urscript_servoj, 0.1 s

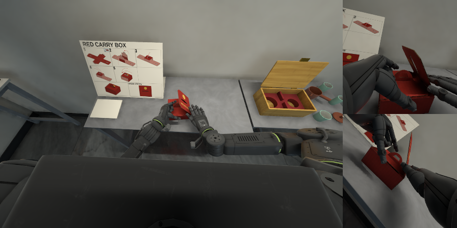R joints 45 53 -104 132 152 70 -84, 373 -108 807, 36 10 -93, 89 25 38, 25, tips 47 87 63, 23 120 81, 4 129 86, -15 121 82, -33 103 71. L joints -12 16 -34 118 -19 -25 81, 422 -14 853, 39 -76 -52, -91 -27 -30, 59, tips 12 10 103, 13 -86 105, 5 -37 62, -8 -34 55, -18 -33 50. Torso joints 725. Base. Camera 116 2 1377, 47 2 -88, 4 -100 0
servoj([0.7797, 0.9208, -1.8211, 2.2964, 2.6506, 1.2145, -1.4734]) # right
rq_move(176) # right
set_thumb([0.047, 0.087, 0.063]) # right
set_index([0.023, 0.120, 0.081]) # right
set_middle([0.004, 0.129, 0.086]) # right
set_ring([-0.015, 0.121, 0.082]) # right
set_little([-0.033, 0.103, 0.071]) # right
servoj([-0.2063, 0.2788, -0.5981, 2.0593, -0.3354, -0.4307, 1.4191]) # left
rq_move(69) # left
set_thumb([0.012, 0.010, 0.103]) # left
set_index([0.013, -0.086, 0.105]) # left
set_middle([0.005, -0.037, 0.062]) # left
set_ring([-0.008, -0.034, 0.055]) # left
set_little([-0.018, -0.033, 0.050]) # left
set_torso([0.725])
set_base([0.000, 0.000, 0.0000])

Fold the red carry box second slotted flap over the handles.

servoj([0.7809, 0.9201, -1.8213, 2.2956, 2.6528, 1.2136, -1.4752]) # right
rq_move(178) # right
set_index([0.023, 0.119, 0.083]) # right
servoj([-0.2337, 0.2425, -0.5779, 2.0152, -0.3819, -0.3756, 1.4173]) # left
set_index([0.013, -0.089, 0.103]) # left
set_middle([0.005, -0.037, 0.061]) # left
set_base([0.000, 0.000, 0.0002])
